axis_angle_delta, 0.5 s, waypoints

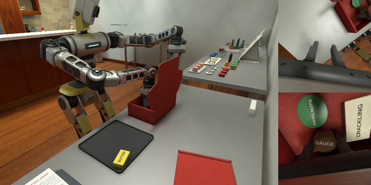R 446 78 820, 0 0 -100, -1 -100 0, 56. L 478 350 1012, 13 -23 -97, -77 -63 5, 35. Base. Camera 904 -662 1301, -53 74 -42, 82 57 -1

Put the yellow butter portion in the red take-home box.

right position: 0.0 0.0 -0.1; gripper: 6.7
left position: 0.0 0.0 0.0
base: 0.0 0.0 0.0
